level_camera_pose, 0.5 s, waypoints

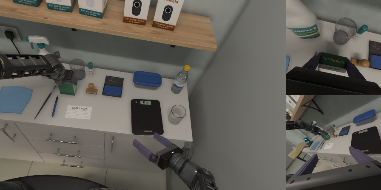R 142 754 321, -62 40 67, 78 40 48, 110. L -261 864 665, 2 91 41, 100 0 -5, 79. Camera 1750, 13 80 58, 99 -16 0
R535689330438540567578540548110 L435716416502591541600500495079

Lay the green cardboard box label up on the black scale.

L435700412503591541600499495069
